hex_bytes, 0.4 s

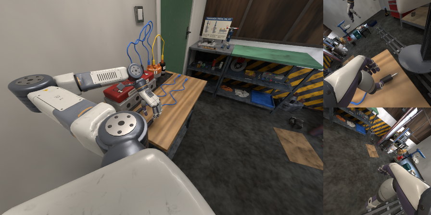R 522 348 43, 0 100 0, 90 0 44, 96, tips 15 -12 123, 21 106 124, 4 106 125, -13 107 122, -28 104 102. L -61 416 381, -8 99 -12, -85 0 52, 33, tips 15 -24 124, 21 -71 125, 4 -72 125, -12 -72 121, -28 -74 109. Base. Head 64 43. Camera 486, 0 69 73, 100 0 0

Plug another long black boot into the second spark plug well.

8008008008008008000008008008008008008008008008008008008008008008007B380F9C27F67EF7E3A838018248008007F0800800800800800800800800800800800800800800800
